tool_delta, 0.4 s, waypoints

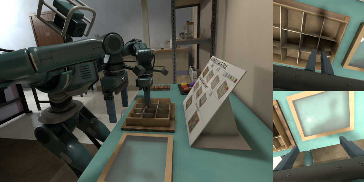R -74 210 488, 0 100 0, -23 0 -97, 110. L 28 270 696, 0 100 0, -22 0 -98, 14. Base. Camera 373, -3 29 96, 100 9 0

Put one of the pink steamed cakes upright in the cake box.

R500500500 L499500492500499500500 B500500500
